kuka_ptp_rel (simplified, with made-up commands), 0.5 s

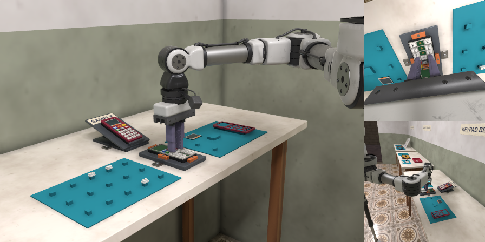R joints 53 92 -91 115 92 -89 -118, 684 35 40, 0 0 -100, 0 100 0, 20. Torso joints 598. Base. Camera 75 740 386, 61 -74 -29, -77 -64 -1

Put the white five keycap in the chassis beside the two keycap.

PTP_REL {A1 -6.98, A2 2.13, A3 2.07, A4 -4.97, A5 2.84, A6 -1.40, A7 2.10}
